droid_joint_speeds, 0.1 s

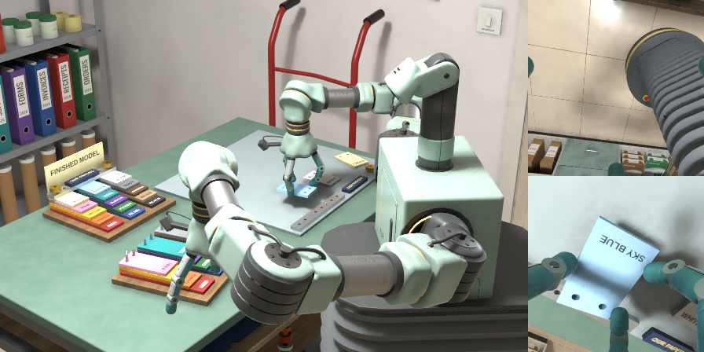R joints 94 108 -91 118 -131 117 -89, 230 -567 907, -2 -4 -100, -50 -86 5, 60, tips 0 -46 147, 27 20 146, -28 20 146. L joints 109 37 -86 111 -113 122 -56, 428 150 1050, 0 0 -100, 0 -100 0, 142, tips 0 82 147, 71 -41 147, -71 -41 147. Torso joints 309. Base. Camera 369 1353 1840, -2 -90 -43, -100 3 -1

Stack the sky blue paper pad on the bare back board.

[0.06, -0.36, 0.37, -0.03, -0.19, 0.68, 0.71, 0.68, 0.000, 0.000, 0.000, 0.000, 0.000, 0.000, 0.000, 0.000, 0.000, 0.00, 0.00, 0.00, -0.01, 0.00, 0.00, -0.01, 0.00, 0.000, 0.000, 0.000, 0.000, 0.000, 0.000, 0.000, 0.000, 0.000, 0.000, 0.000, 0.000, 0.00]
